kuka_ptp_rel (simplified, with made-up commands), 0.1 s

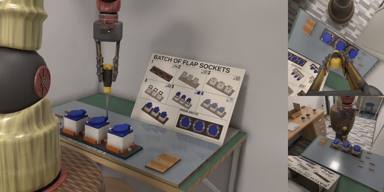R joints -23 11 29 89 0 52 -11, 556 227 255, 0 0 -100, -56 83 0, 31. Torso joints 280. Camera -309 -507 559, 79 53 -31, 57 -82 5

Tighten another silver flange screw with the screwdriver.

PTP_REL {A1 0.00, A2 0.02, A3 0.00, A4 -0.01, A5 0.03, A6 0.05, A7 -11.82}
GRIP(21.6)
